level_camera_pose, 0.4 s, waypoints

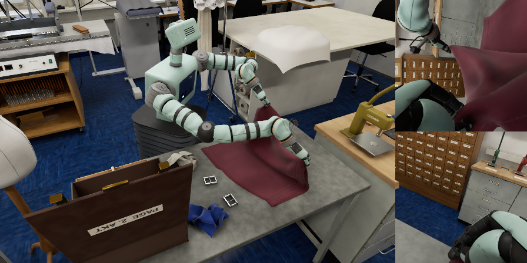R 445 760 782, 45 87 20, 40 1 -92, 0, tips 13 50 97, 18 38 101, 4 48 105. L 341 683 1124, 55 82 17, -29 0 96, 0, tips 13 -39 101, 17 -51 105, 4 -48 105. Base. Camera 935, -1 61 80, 100 2 0
R611690446545587520540501408000t500500500i500500500m500500500 L585671531555582517471500596000t500500500i500500500m500500500 B500500500

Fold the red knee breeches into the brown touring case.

R612690446545587520540501408000t504516488i498489493m500489494 L587671532555582517471501596000t505475484i499524488m500511495
